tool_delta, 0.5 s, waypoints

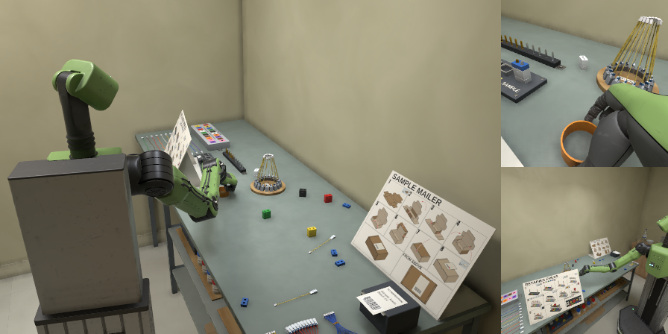R -131 893 1757, -26 90 34, 82 2 57, 47, tips 15 5 124, 15 89 126, 6 44 74, -10 40 66. Base. Camera 913, 0 41 91, 100 1 0

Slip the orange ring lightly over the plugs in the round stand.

R500500500500500500486t500510500i499491500m500500500r500500500
